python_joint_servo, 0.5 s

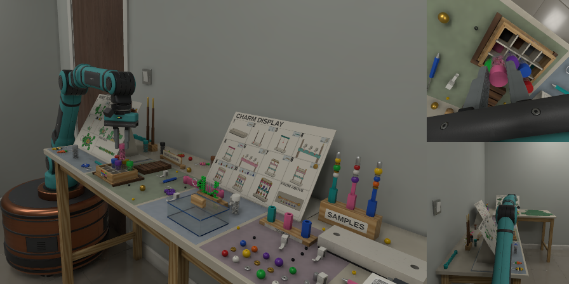R joints 14 30 61 0 89 -140, 926 -211 938, 0 0 -100, -81 -59 0, 24. Base. Camera 1850 -911 1233, -57 79 -23, 80 60 5
arm.servo_j([0.239, 0.526, 1.061, 0.000, 1.550, -2.439])
arm.gripper.move(0.024)
base.move(0.000, 0.000, 0.000)

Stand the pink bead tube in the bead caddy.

arm.servo_j([0.238, 0.524, 1.149, 0.000, 1.464, -2.439])
arm.gripper.move(0.000)
